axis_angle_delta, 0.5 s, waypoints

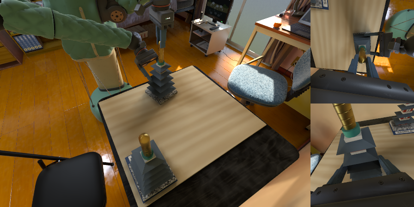R 570 410 868, 73 44 -53, 51 -86 0, 92. L 596 427 1041, 0 0 -100, -98 -21 0, 23. Camera 1132 310 1319, -63 9 -77, 19 98 -4

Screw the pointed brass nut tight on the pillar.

right position: 0.0 0.0 0.0; rotation: 0.65 -0.75 -0.14 0.1; gripper: 8.8
left position: 0.0 -0.1 -0.4; rotation: 0.01 0.00 -1.00 61.5; gripper: 1.6
